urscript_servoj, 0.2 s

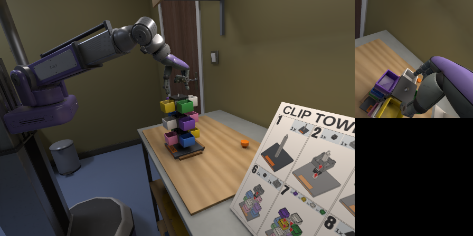R joints 44 101 136 28 -77 -49, 590 -398 272, -2 2 -100, 100 7 -2, 44, tips 14 4 122, 16 89 122, 6 36 84, -9 30 75, -17 31 65. Torso joints 702. Base. Camera 342 -1020 395, 33 88 -34, 92 -38 -10
servoj([0.7755, 1.7544, 0.136, 0.4801, -1.3440, -0.8511])
rq_move(136)
set_thumb([0.014, 0.004, 0.122])
set_index([0.016, 0.089, 0.122])
set_middle([0.006, 0.036, 0.084])
set_ring([-0.009, 0.030, 0.075])
set_little([-0.017, 0.031, 0.065])
set_torso([0.702])
set_base([0.000, 0.000, 0.0000])

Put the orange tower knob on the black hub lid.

servoj([0.7757, 1.7664, 0.138, 0.4796, -1.3558, -0.8452])
rq_move(139)
set_thumb([0.015, 0.005, 0.122])
set_index([0.015, 0.089, 0.123])
set_middle([0.006, 0.036, 0.086])
set_ring([-0.008, 0.031, 0.077])
set_little([-0.017, 0.032, 0.067])
